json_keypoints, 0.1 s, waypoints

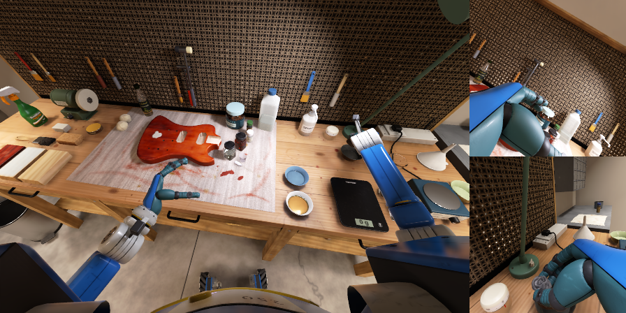R 664 -562 1040, 72 1 -69, 1 -100 0, 14, tips 15 31 125, 21 60 126, 5 60 125. L 421 117 1134, 41 -90 -15, -90 -37 -22, 96, tips 15 12 123, 21 -106 124, 4 -106 125. Base. Head -3 50. Camera 129 -5 1574, 64 -3 -77, -5 -100 0
{"right": {"points": [577.9, -563.2, 1122.9, 664.3, -545.1, 1039.8, 664.5, -579.2, 1039.6], "thumb": [14.7, 31.1, 124.8], "index": [21.1, 60.1, 125.8], "middle": [4.6, 60.1, 125.4]}, "left": {"points": [371.8, 225.7, 1152.3, 368.2, 96.0, 1121.8, 472.9, 139.0, 1147.1], "thumb": [15.1, 11.9, 123.1], "index": [21.2, -105.6, 124.3], "middle": [4.0, -106.1, 125.3]}, "base": [0.0, 0.0, 0.000], "head": [-0.049, 0.873]}

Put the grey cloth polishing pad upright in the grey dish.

{"right": {"points": [576.2, -605.0, 1077.2, 662.5, -594.3, 993.9, 662.7, -614.3, 993.9], "thumb": [15.0, 35.2, 123.9], "index": [21.0, 58.3, 125.3], "middle": [4.6, 58.6, 124.8]}, "left": {"points": [371.7, 225.8, 1152.2, 368.1, 96.1, 1121.8, 472.8, 139.1, 1147.2]}, "base": [-0.2, -0.3, 0.000]}
